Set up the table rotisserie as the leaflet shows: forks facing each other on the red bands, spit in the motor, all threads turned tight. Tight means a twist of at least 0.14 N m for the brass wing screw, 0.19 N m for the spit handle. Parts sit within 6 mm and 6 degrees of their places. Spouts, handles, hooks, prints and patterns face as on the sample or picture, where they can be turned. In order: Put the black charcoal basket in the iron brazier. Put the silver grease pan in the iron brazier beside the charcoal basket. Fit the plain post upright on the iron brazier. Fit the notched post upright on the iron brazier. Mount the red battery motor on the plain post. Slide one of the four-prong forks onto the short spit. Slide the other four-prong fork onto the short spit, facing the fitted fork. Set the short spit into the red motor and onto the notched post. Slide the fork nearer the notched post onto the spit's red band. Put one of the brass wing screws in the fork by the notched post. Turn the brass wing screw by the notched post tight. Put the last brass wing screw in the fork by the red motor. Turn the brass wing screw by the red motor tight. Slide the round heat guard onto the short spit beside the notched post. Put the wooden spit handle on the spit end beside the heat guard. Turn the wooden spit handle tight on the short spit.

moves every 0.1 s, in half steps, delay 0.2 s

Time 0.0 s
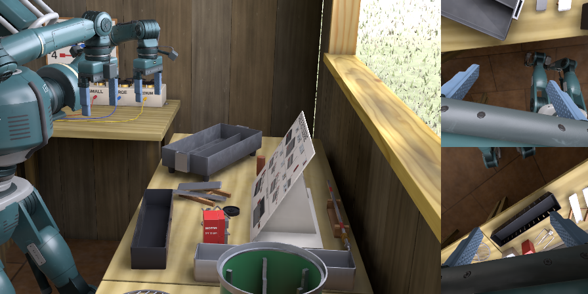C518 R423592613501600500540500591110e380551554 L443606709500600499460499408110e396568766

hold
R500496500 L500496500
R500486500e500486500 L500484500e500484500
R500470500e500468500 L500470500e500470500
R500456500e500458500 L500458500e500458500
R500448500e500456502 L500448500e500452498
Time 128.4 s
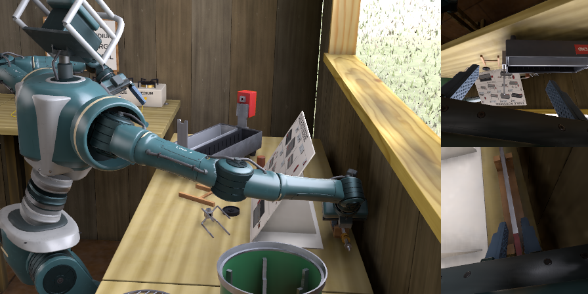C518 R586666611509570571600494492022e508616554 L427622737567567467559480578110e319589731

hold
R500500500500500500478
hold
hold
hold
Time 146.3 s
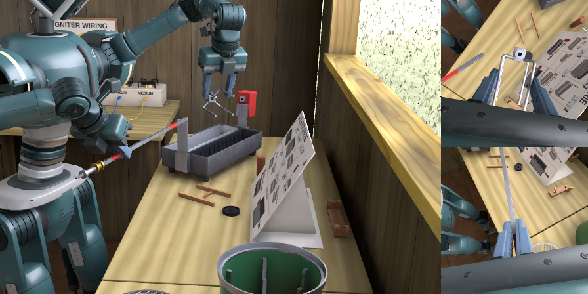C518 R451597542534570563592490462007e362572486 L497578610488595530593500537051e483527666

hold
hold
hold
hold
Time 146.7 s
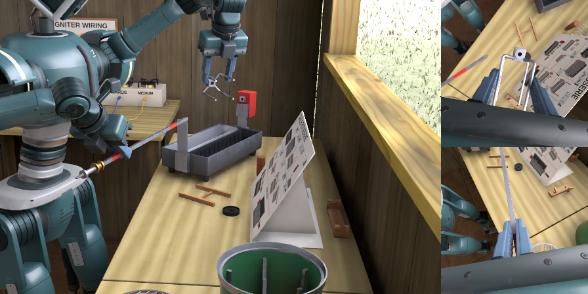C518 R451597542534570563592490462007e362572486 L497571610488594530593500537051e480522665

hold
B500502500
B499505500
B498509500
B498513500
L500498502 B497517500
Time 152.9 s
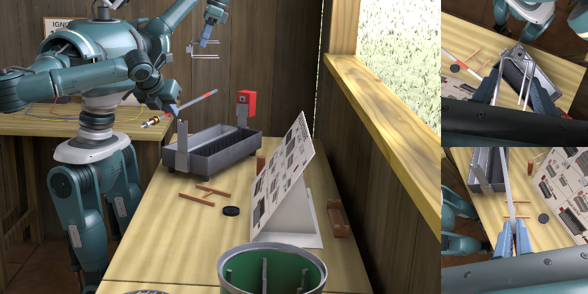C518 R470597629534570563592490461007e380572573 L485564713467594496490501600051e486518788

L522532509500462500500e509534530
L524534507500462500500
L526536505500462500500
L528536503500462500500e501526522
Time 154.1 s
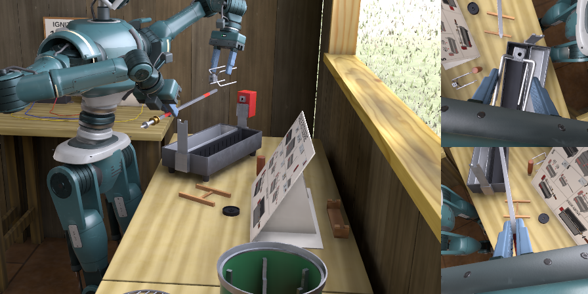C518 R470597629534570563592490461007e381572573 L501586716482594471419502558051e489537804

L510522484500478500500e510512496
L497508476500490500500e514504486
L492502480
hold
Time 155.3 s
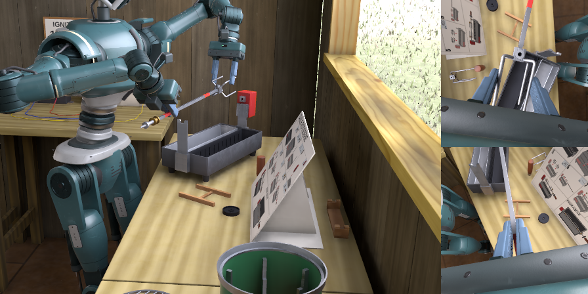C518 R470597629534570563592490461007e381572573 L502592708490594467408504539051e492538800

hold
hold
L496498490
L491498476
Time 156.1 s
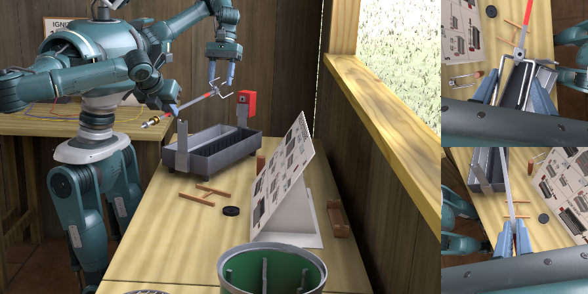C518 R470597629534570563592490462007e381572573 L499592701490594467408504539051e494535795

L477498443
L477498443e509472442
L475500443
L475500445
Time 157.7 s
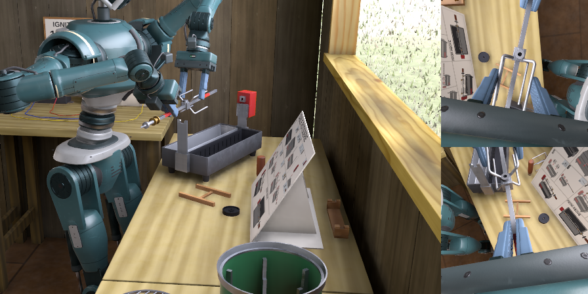C518 R470597629534570563592490462007e381572573 L478593653489594467408504539051e495519745

L481500456e473490455
L485498468
L492498484
hold
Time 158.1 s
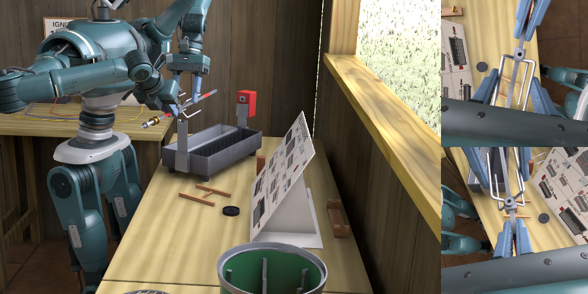C518 R470597629534570563592490462007e381572573 L474593644489594467408504539051e488515733

hold
L500500500500502500525
hold
L500498500500500500500
hold
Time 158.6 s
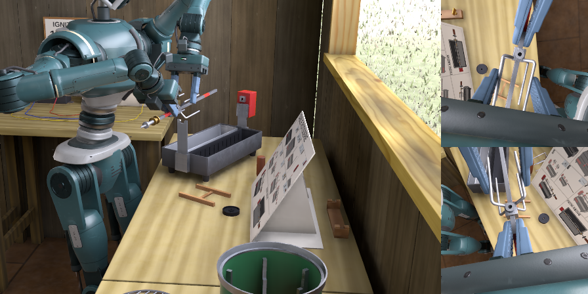C518 R470597629534570563592490462007e381572573 L473593642489594466408504540054e487515731

hold
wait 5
L500498500
L500486500
L500472500
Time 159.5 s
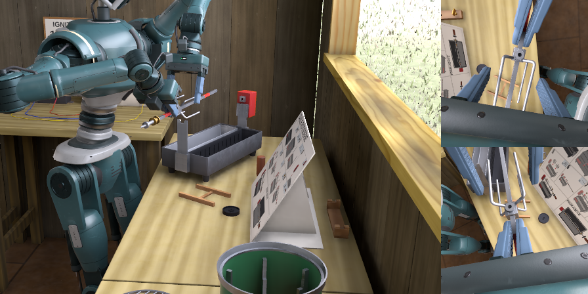C518 R470597629534570563592490461007e381572573 L473593642489594466408504540076e487515731

L498464500
L498468502
L500480500
L500492500
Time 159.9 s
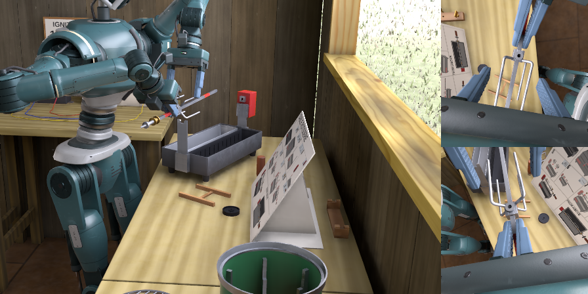C518 R470597629534570563592490461007e381572573 L473588642489594466408504540076e487514732

hold
hold
L514486510500504500500
L529466523502510498500
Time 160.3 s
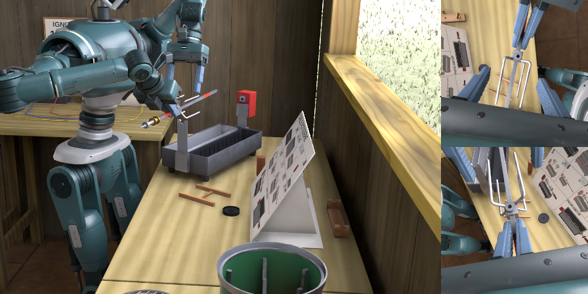C518 R470597629534570563592490461007e381572573 L473585642489594466408504540076e486513733

L547446535502516496500
L559434545504518494500
L569436554504520494500
L577446558504522494500
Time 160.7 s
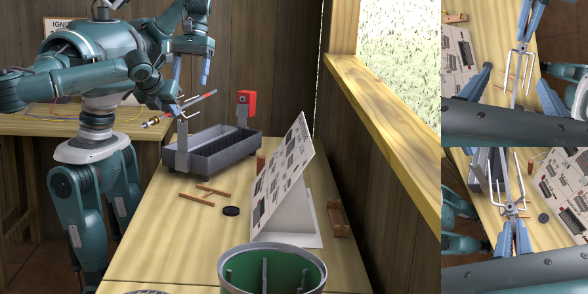C518 R470597629534570563592490461007e381572573 L478579646489594468411505546076e489514738

L583462562504522494500
L584474564506522494500
L586486566506522494500
L588496566504520494500
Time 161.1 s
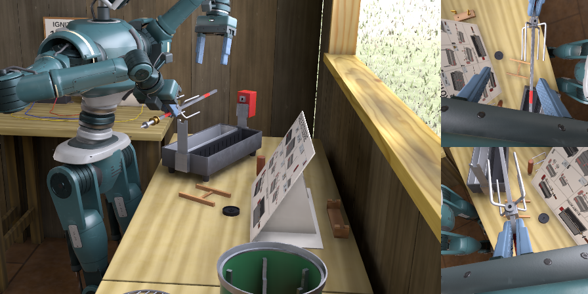C518 R470597629534570563592490461007e381572573 L494567657488595472420508559076e493516748

L588500568504520494500
L588502568506520494500
L588500568506520494500
L588504566504520494500
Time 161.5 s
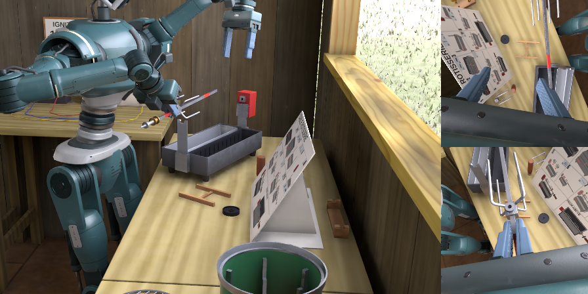C518 R470597629534570563592490461007e381572573 L511565669489596476429509570076e498521756

L586516566504522494500
L582532564506524494500
L571556556506526494500
L557578543504526492500
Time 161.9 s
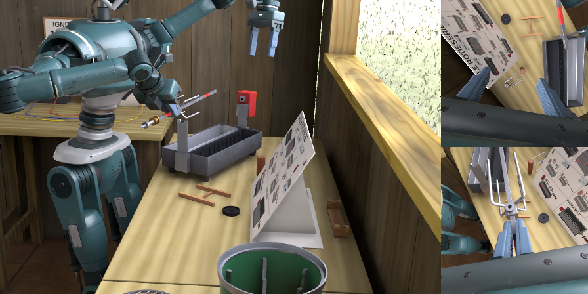C518 R470597629534570563592490461007e381572573 L532566685490598481442509581076e502527760

L539594531504524492500e518534514
L527602523504522494500e516534510
L522606519504520494500
L522608517504520494500
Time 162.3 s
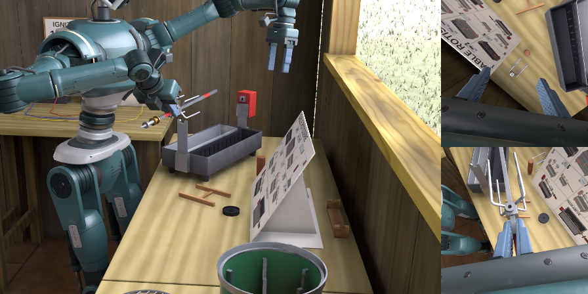C518 R470597629534570563592490461007e381572573 L545581695492599487459509591076e506534763

L522606517504520494500
L522606517504520494500
L522606517504520494500
L522606517504520494500
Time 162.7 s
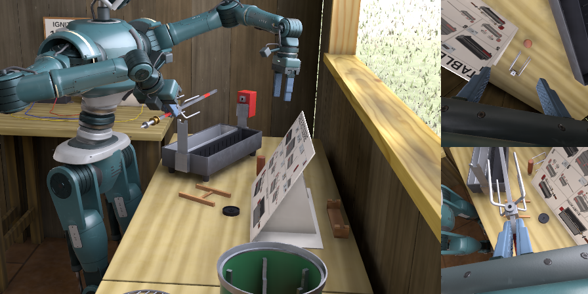C518 R470597629534570563592490461007e381572573 L550604698494599491473507596076e510543765

L522606519504520494500
L522606517504520494500
L522606517504520494500e510550482
L522604517504520494500e506548482
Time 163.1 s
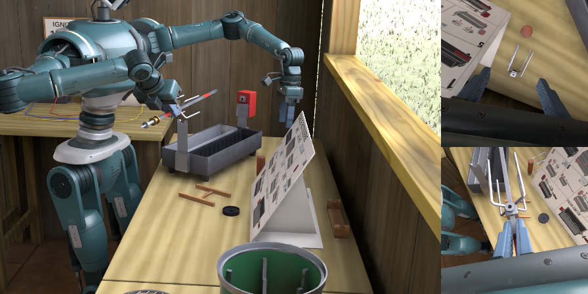C518 R470597629534570563592490461007e381572573 L555627702497600494488505599076e513554764

L518584512502516496500e504540482
L512560510502512496500e504536488
L506530504e502520494
L502510502e500504498
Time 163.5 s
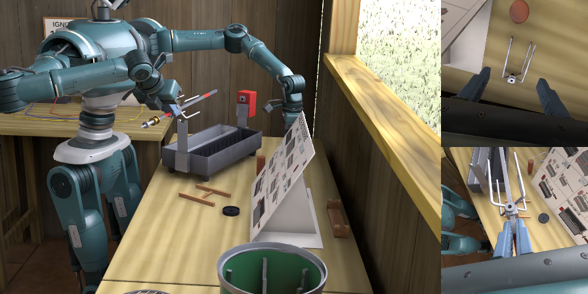C518 R470597629534570563592490461007e381572573 L560648705500600497501503600076e515564760

hold
hold
L500514500
L500528500
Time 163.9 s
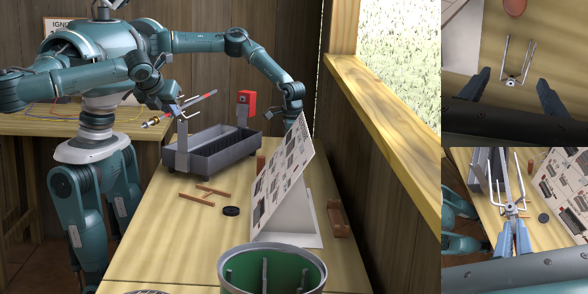C518 R470597629534570563592490461007e381572573 L561652705501600498504502600076e515567759

L500540500
L500542500
L500544500
L500536500
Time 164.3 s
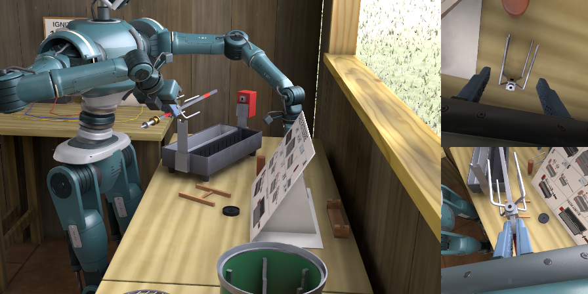C518 R470597629534570563592490461007e381572573 L561656705501600498504502600076e515570757

L500522500
hold
hold
hold
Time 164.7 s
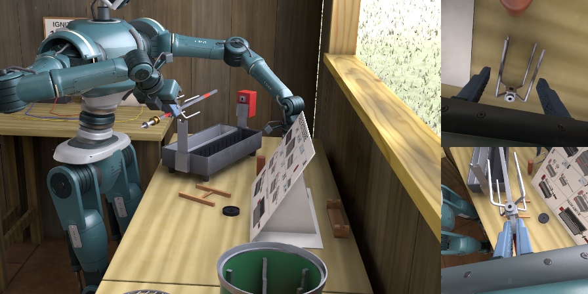C518 R470597629534570563592490461007e381572573 L561664705501600498504502600076e515575755

hold
L500500502500500500460
L500500502500500500460
L500500500500500500460
L498500500500500500460
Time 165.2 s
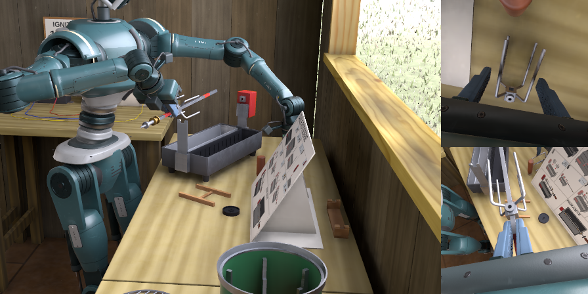C518 R470597629534570563592490461007e381572573 L561664705501600498504502600074e515575756

L498500500500500500460
L500500500500500500490
L500500500500500500490
L500500500500500500490
hold
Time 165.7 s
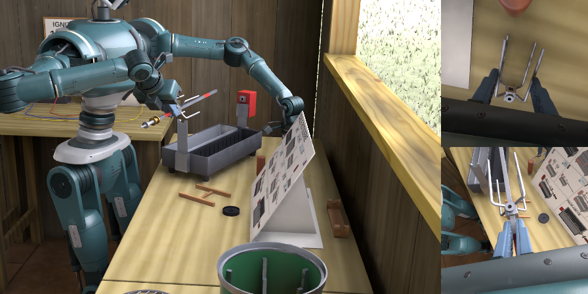C518 R470597629534570563592490461007e381572573 L561664705501600498504502600051e515575756

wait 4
L500482500
L500462500
L496432500498492500500
L490410502498482500500
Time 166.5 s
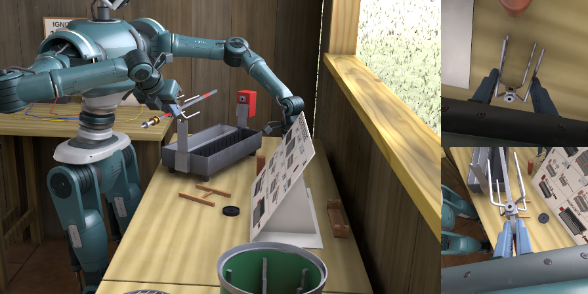C518 R470597629534570563592490461007e381572573 L561663705501600498504502600051e515574756

L488396502500474500500
L484396504500470500500
L482394502500468500500
L484394504500468500500e485438524
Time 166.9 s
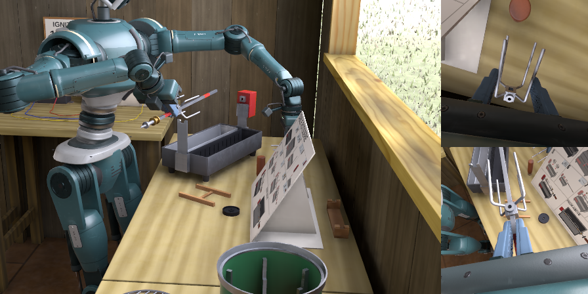C518 R470597629534570563592490461007e381572573 L559646706502600497493503600051e514563762

L484394502498468500500e484438520
L484396504498468500500e482442520
L484396504500468500500
L482396504500468500500
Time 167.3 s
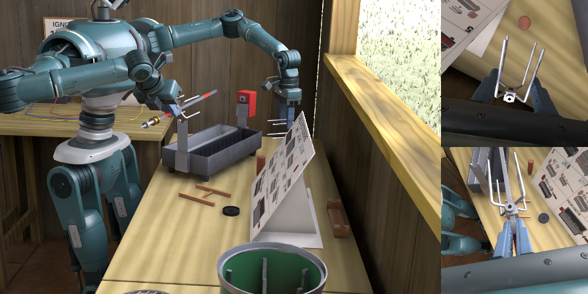C518 R470597629534570563592490461007e381572573 L556624706502600497470504595051e511550767

L476398503500468500500
L466404505498466500500
L448420509498464500500
L432438512500464500500
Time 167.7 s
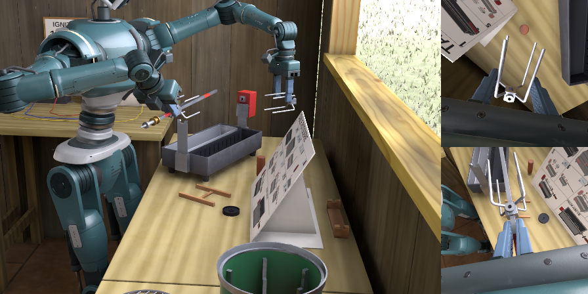C518 R470597629534570563592490461007e381572573 L551602707503600497448504585051e507539771

L414462516500464500500e463464545
L402482518498464500500e461470549
L396498520498466500500
L395506522500468500500
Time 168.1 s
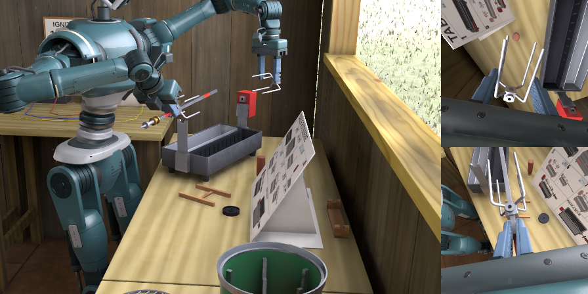C518 R470597629534570563592490461007e381572573 L537588710504600497428505569051e500531779

L398516520500468500500
L404522514500470500500
L422520490500478500500
L445514463500488502500e501472462
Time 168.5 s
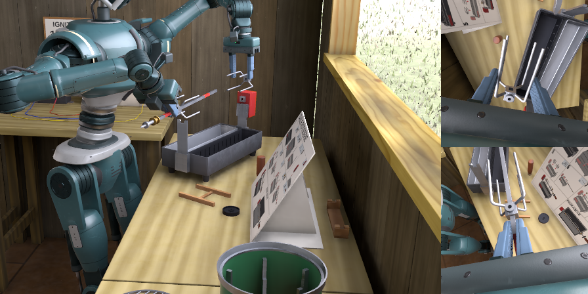C518 R470597629534570563592490461007e381572573 L516589715506600498413506549051e493527789

L463506443
L471502437
L474500435
L473500439
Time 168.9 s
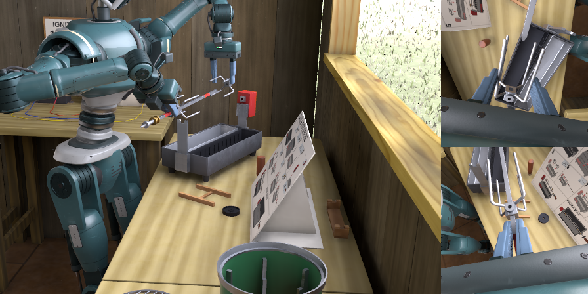C518 R470597629534570563592490461007e381572573 L502593709505600499408505539051e492523784

L479500449
L485500464
L492500482
hold
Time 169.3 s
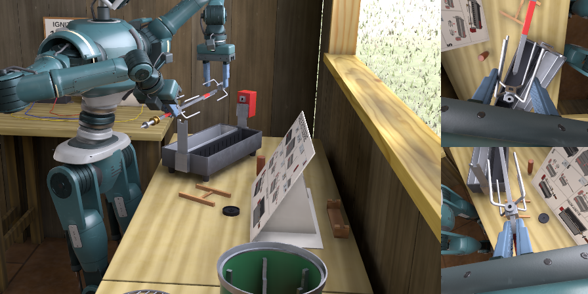C518 R470597629534570563592490461007e381572573 L497593698505600499408505539051e494519771

hold
hold
L494504488
L491508478498500500500
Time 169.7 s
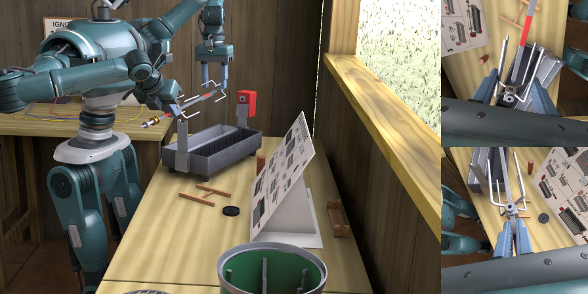C518 R470597629534570563592490461007e381572573 L496593694504600498408505539051e494518768

L491506478
L492500484
L496498492
hold
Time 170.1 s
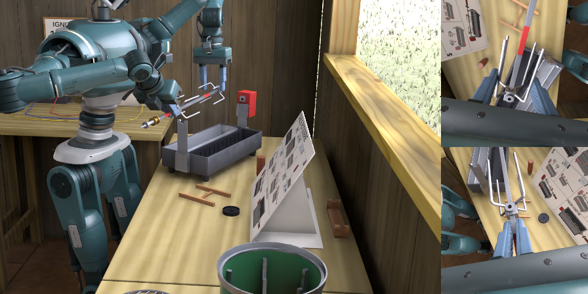C518 R470597629534570563592490461007e381572573 L495594691504600497408505539051e495518765

L500500500
hold
L498500498
L496500490
L490498480
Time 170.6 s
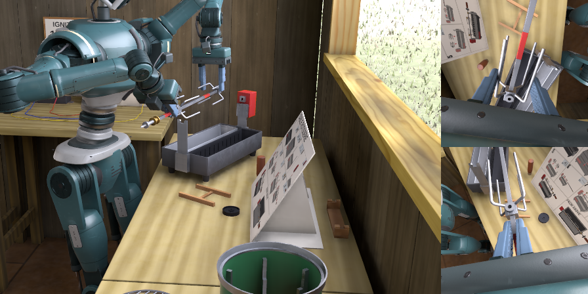C518 R470597629534570563592490461007e381572573 L494594690504600497408505539051e495518764

L485500466498500500500
L481500456
L479500451
L479500451
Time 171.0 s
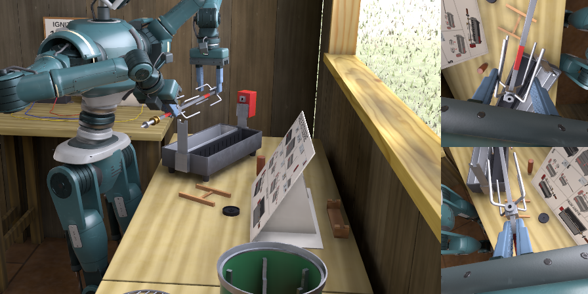C518 R470597629534570563592490461007e381572572 L492594685504600497408505539051e495517760

L479500449
L479498451
L483500464
L489500476
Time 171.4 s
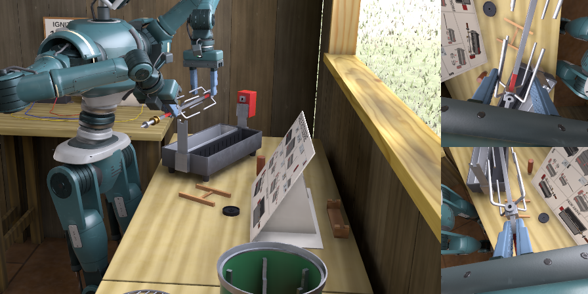C518 R470597629534570563592490461007e381572572 L487595674504600497408505539051e494517749

L494500488
L498498496
hold
hold
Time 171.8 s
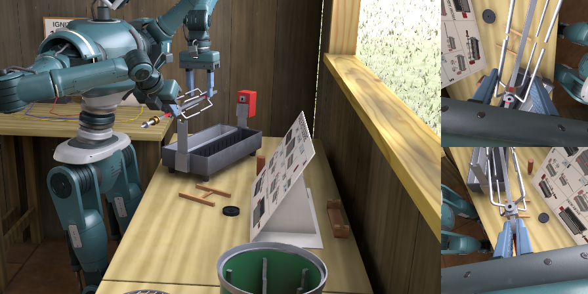C518 R470597629534570563592490461007e381572572 L485595669504600497408505539051e493517743

R502500516 L504502516
R503504536502502500500 L507504534500502500500
R507506558502504500500 L511506556500504502500
R508508572502504500500 L512508570500504502500
R508508578502504500500 L514512576500504502500
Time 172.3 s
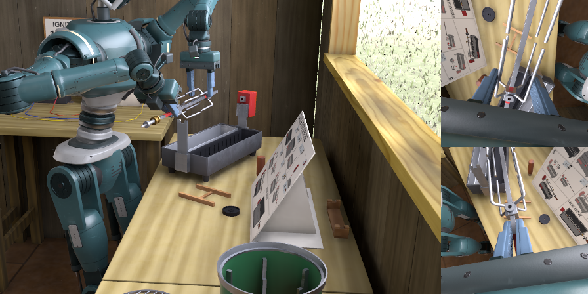C518 R470598632534570562591491461007e382573572 L486595672504600496408505540051e494517746

R508508580502504502500 L514512576500504502500
R508508580502504502500 L514510576502504502500
R508508580502504500500 L514510576502504500500
R508508578502504500500 L514510576500504500500
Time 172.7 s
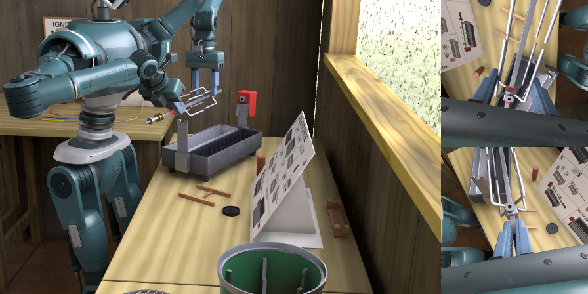C518 R472600648535571561590492458007e392575572 L489597688502600496410504543051e496519762

R508508578502504502500e584504514 L514510578500504502500e488520582
R508508580502504502500 L514510578502506502500
R508508578502504500500 L514512576
R508508578502504500500 L514512576500504500500
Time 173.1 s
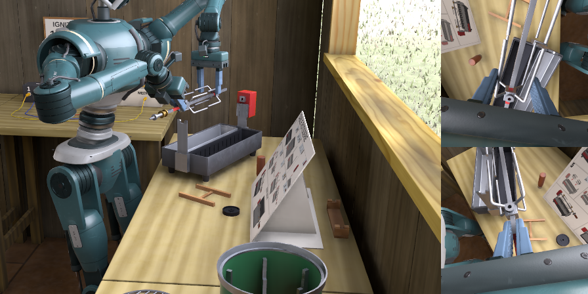C518 R474603665536571560589493455007e409578573 L492599704502600496411503545051e495523779

R508508578502504502500 L514510576500504502500e482556584
R508508580502506502500 L514510576502504502500e484574584
R508508578 L516512576502504502500e482586580
R508508578502504500500 L516512576502504500500e472584575
